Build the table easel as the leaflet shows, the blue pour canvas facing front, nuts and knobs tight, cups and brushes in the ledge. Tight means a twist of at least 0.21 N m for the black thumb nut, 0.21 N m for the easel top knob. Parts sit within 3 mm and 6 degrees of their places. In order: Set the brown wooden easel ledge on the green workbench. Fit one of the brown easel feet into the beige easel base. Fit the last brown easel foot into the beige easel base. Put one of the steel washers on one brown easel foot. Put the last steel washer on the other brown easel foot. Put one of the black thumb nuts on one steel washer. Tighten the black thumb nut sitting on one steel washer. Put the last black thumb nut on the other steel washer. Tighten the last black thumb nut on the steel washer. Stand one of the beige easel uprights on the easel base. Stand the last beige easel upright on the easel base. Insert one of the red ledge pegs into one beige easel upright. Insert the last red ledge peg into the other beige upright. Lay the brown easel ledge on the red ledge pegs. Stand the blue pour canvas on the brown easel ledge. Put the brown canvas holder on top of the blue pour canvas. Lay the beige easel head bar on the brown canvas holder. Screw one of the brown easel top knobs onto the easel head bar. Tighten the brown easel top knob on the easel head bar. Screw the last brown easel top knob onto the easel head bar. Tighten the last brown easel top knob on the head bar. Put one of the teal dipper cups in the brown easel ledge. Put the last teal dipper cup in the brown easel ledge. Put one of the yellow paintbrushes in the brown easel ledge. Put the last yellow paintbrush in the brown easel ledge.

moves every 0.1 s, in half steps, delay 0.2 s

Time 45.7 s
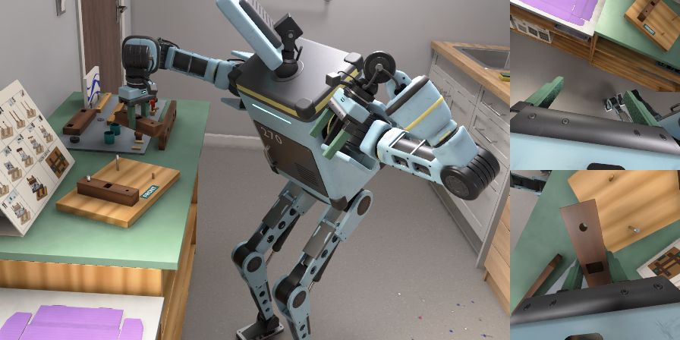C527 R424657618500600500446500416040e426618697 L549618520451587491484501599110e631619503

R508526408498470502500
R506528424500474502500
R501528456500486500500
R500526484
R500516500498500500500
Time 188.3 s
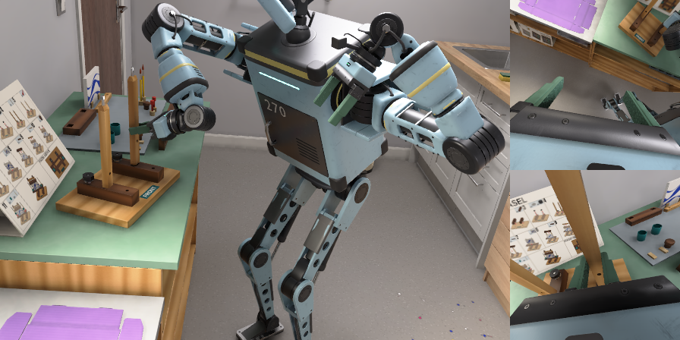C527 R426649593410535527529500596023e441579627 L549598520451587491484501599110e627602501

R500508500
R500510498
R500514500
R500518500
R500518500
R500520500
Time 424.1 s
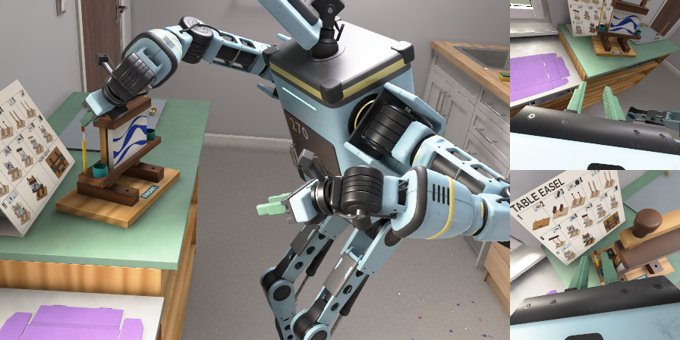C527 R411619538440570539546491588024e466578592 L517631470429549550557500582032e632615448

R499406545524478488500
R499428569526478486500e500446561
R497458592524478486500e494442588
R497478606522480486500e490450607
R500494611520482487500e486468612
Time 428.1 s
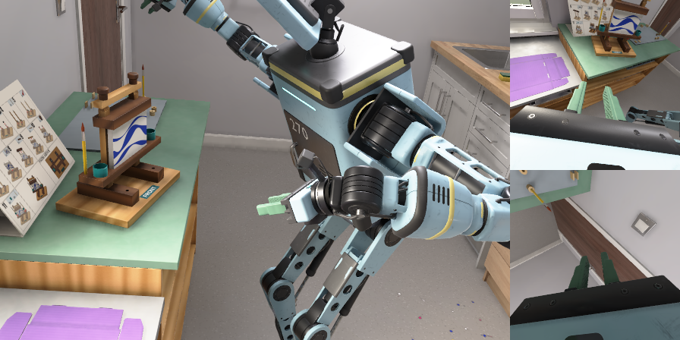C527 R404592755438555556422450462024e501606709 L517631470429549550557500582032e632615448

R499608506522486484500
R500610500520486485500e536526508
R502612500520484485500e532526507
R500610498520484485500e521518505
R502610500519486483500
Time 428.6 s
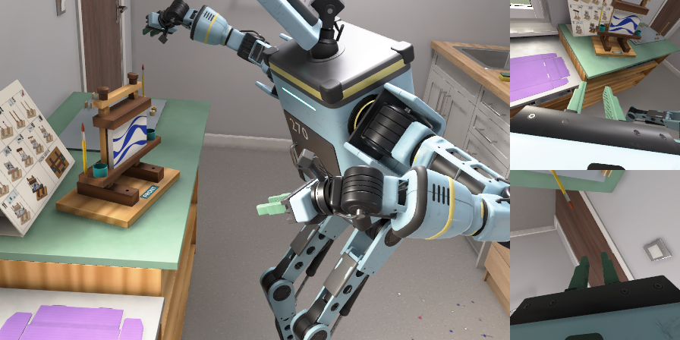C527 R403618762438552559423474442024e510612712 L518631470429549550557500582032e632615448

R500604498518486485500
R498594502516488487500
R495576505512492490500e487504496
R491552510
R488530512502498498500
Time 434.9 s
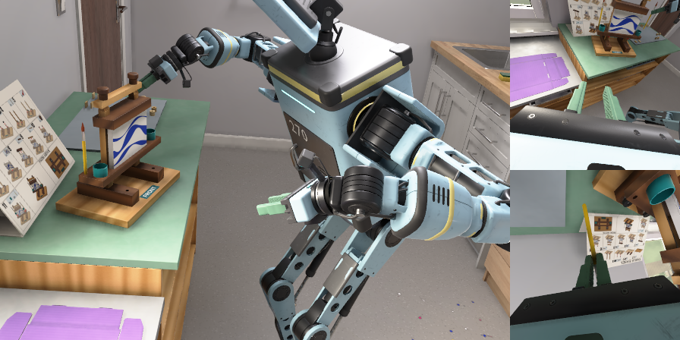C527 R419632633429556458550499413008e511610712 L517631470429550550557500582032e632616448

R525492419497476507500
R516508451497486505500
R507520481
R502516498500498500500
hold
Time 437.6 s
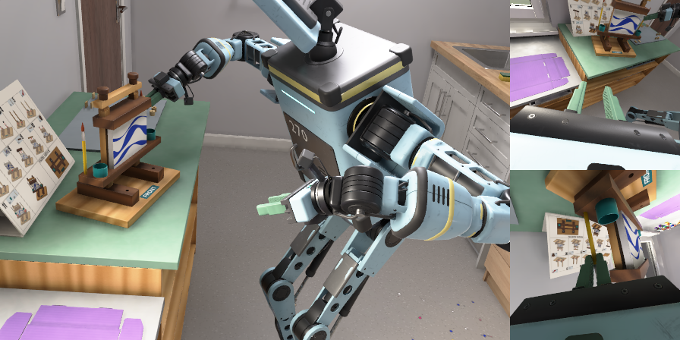C527 R427638610436549441568501427008e502608709 L517631470429549550557500582032e632616448

hold
hold
hold
hold
R500498500500500500497
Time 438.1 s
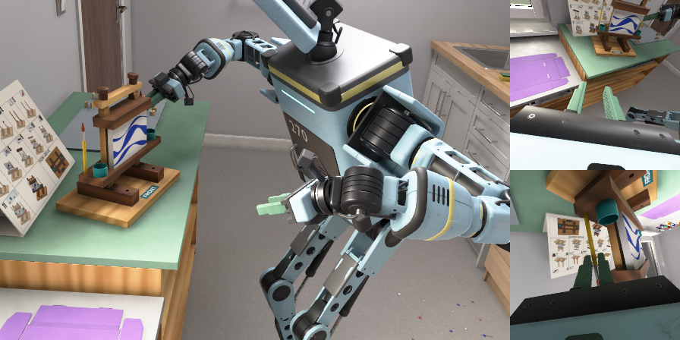C527 R427638610436549441568501426013e502608709 L517631470429549550557500582032e632616448

R500500500500500500508
hold
hold
hold
hold
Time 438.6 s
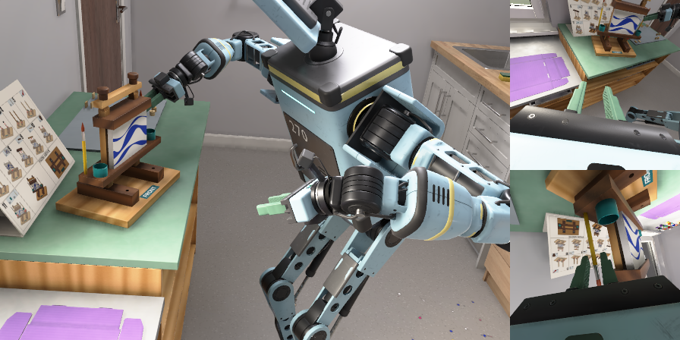C527 R427638610436549441568501426021e502608709 L517631470429549550557500582032e632616448

hold
hold
L486504502496502503493
L470508505493502507500
R500500500 L445516509489504516493
L421522513483506521493
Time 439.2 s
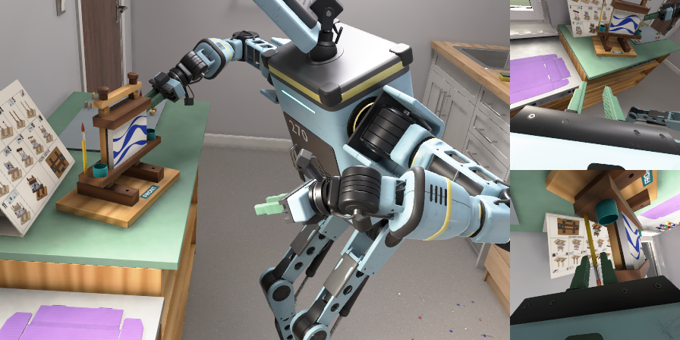C527 R427638610436549441568501426021e502608709 L516631471428549549558502582025e631616447

L405528516480508526500
L398530523476508528493
L402532533477508530500
L408530544475508531496
L416532553474506529500
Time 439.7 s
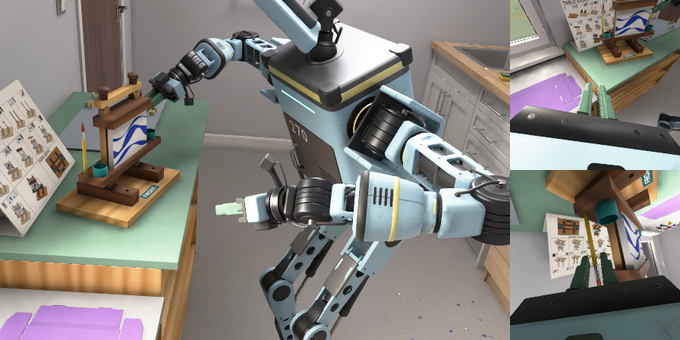C527 R427638610436549441568501426021e502608709 L493638475422541547560529575011e613606439

L424532565472504529497
L434532576472504529500e367442506
L441530583472504529500e363454519
L444534587472502527500e367488526
L444534587472502527500e377518531
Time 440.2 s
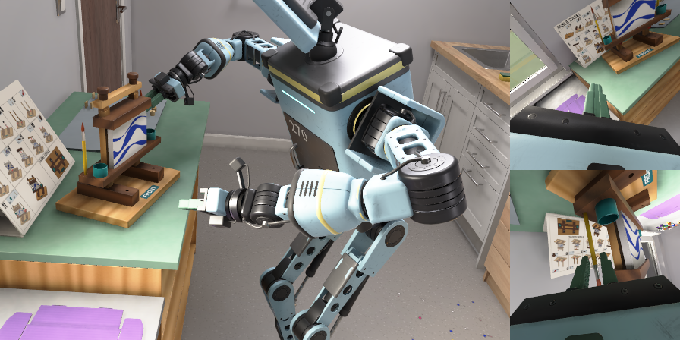C527 R427638610436549441568501426021e502608709 L472646492415531543552560561000e582596435

Re502504500 L442532589472502527500e383536538
L444530590474502529500
L446534590474500527500
L444530590472500525500e397544566
L444532590469498523500e407552572
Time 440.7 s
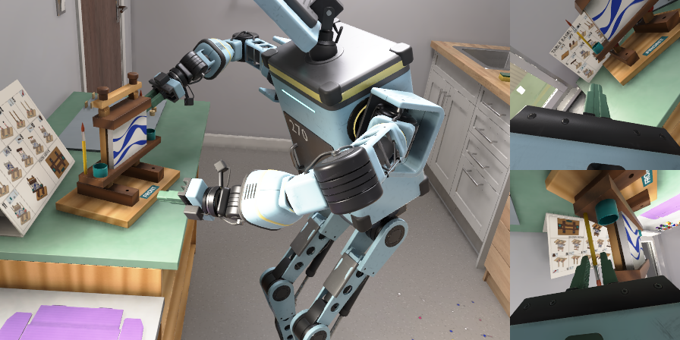C527 R427638610436550441568501426021e502609709 L456655515410519539535584541000e549599444

L444532590472496525500e416558577
L444530590472496525500e426564581
L446530588472496525500
L449528584471498523500e449560584
L454524575475498520500e464560575
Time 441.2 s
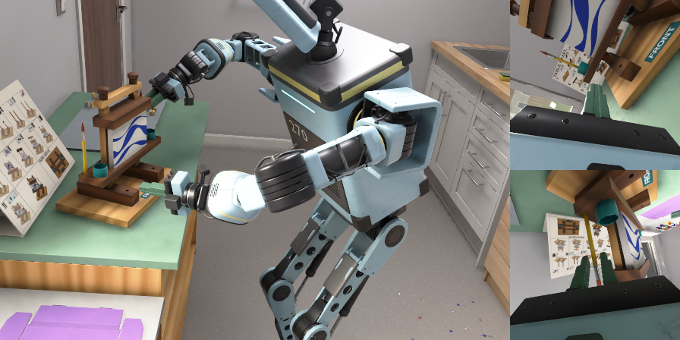C527 R427638610436550441568501426021e502609709 L441663539406508533514598517000e525613464

L466520552484498515500
L479514530491498508500
L490508512
L496504503
hold
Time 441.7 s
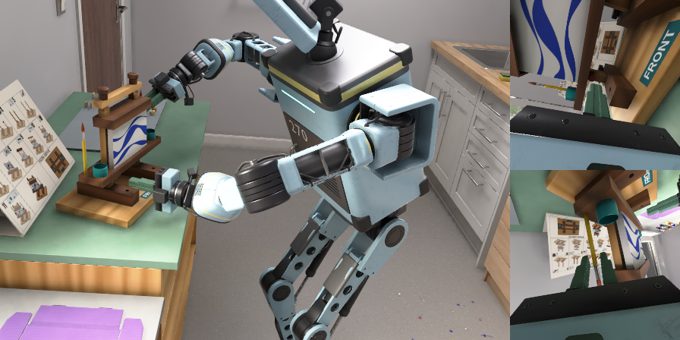C527 R427638610436549441568501426021e502609709 L431669553405501530501600500000e515625481

hold
L490500504
L481498505
L473498509500502500500
L471498509
L471498509
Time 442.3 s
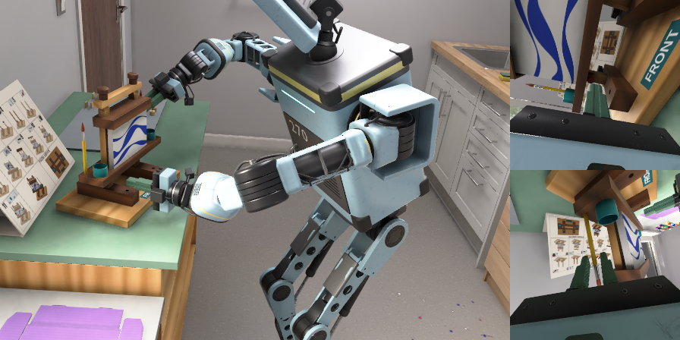C527 R427638610436549441568501426021e502609709 L429669554405501530501600500000e514626483

L473498509
L483500505
L490500504
hold
L496500501
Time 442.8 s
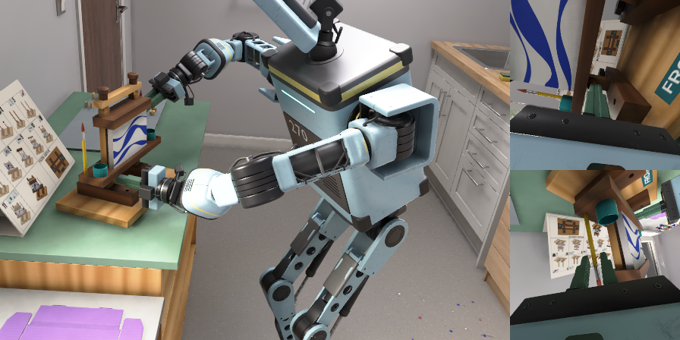C527 R427638610436549441568501426021e502609709 L422669556405501531501600500000e513626487

L496500501500500502500
L494500501
hold
L494500503
L492500503
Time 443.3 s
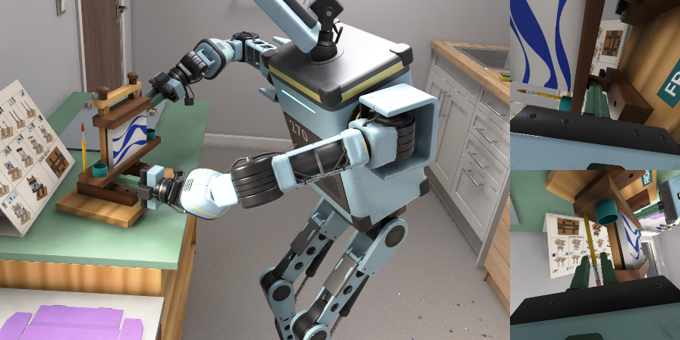C527 R427638610436549441568501426021e502609709 L421668556405500531500600501000e513627488

hold
hold
R505496505 L504502499
R512490512 L513502496
R519486517 L525500492
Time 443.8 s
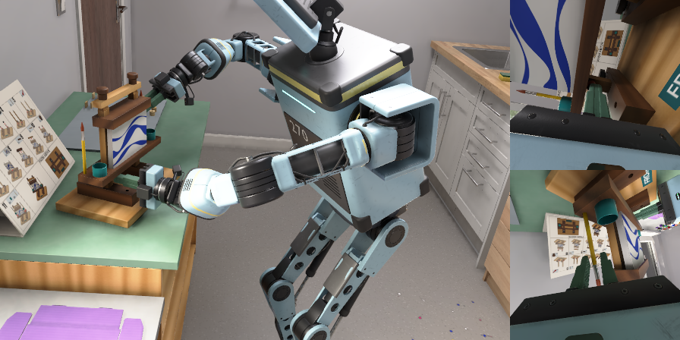C527 R427638610436549441568501426021e502609709 L421668556405500531500600501000e512627488

R524482520 L532498486
R524484522 L535500488
R521486527498498500509 L535500488500500500510
R521492539 L535496488500500500507e509488478
R521496555500500500511 L536490486500500500512
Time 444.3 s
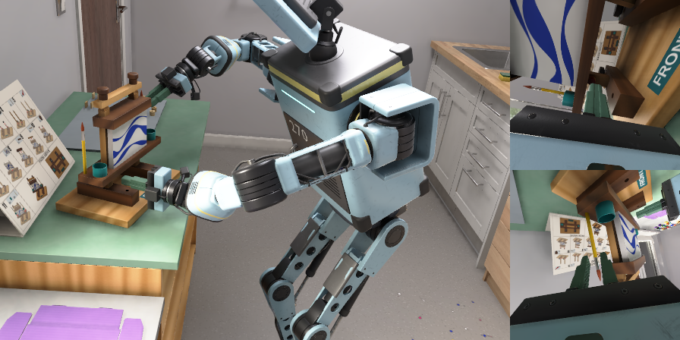C527 R432635615436549442568501426021e510610712 L427669554405500531500600500000e514626483

R522500561 L544478486
R520502559500500500503 L550472484500500500530
R516500548e560466504 L552466481
R509500531e535432500 L548468484500500500507
Re510444498 L538476487
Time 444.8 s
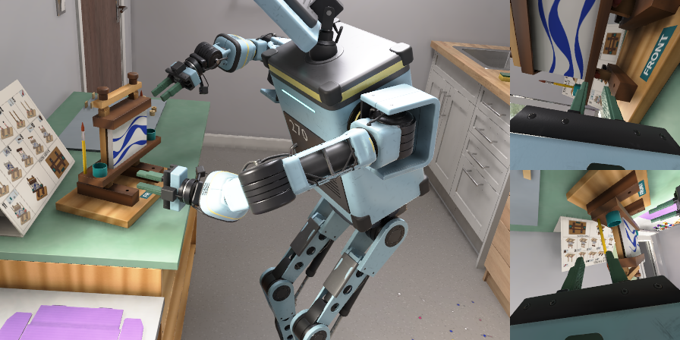C527 R437634629436549441568501427040e529610715 L438664550405500531500600500033e518622475

L523484492
R498500500 L510494496
hold
hold
hold
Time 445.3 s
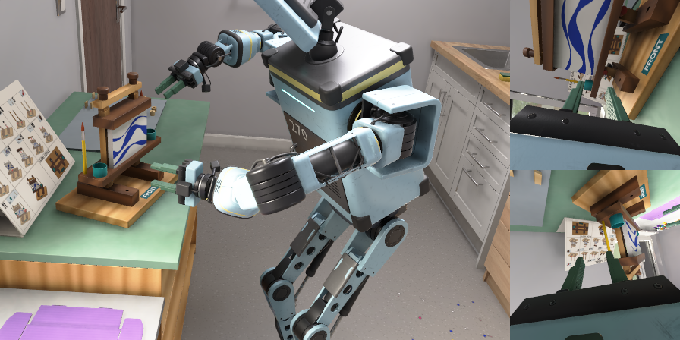C527 R438634633436549441568500427040e533601715 L447659548405500531500600500040e521618469

L500500500
hold
hold
hold
hold
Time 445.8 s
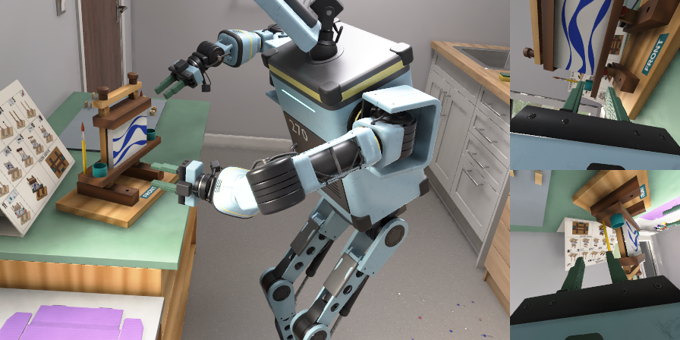C527 R438634633436549441568500427040e533601715 L447659548405500531500600500040e521618469

hold
hold
hold
hold
hold
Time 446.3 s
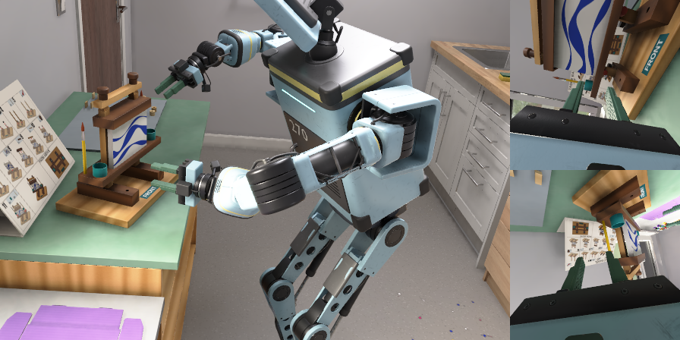C527 R438634633436549441568500427040e533601715 L447659548405500531500600500040e521618469

done
